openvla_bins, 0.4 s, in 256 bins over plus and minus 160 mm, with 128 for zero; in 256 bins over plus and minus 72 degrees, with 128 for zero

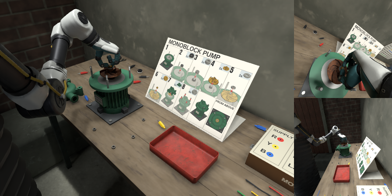R -150 -126 877, 1 82 57, 90 -26 35, 2, tips 18 34 105, 19 58 107, 6 43 70, -9 40 62, -21 40 56. Base. Camera 592, -1 -82 -57

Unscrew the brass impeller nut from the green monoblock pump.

129 127 129 127 88 101 0 128 128 128 128 128 128 128 128 126 127 128 127 128 128 127 128 128 128
